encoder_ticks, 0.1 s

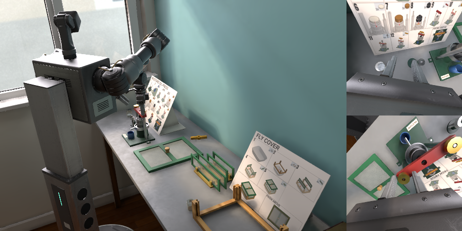R joints 108 -3 -130 105 -47 8 -114, 457 -39 198, 0 0 -100, 79 61 0, 41. L joints 85 46 -122 89 -13 5 -100, 618 251 148, 39 -55 -74, -82 -58 0, 40. Torso joints 855. Base. Camera -925 -1329 1002, 72 56 -41, 58 -81 -7
3272,2018,573,3237,1512,2137,756,41,3015,2570,656,3063,1904,2110,905,40,855,0,0,2048

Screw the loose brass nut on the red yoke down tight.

3264,2029,595,3238,1486,2133,897,22,3015,2570,656,3063,1903,2109,905,40,855,0,0,2048
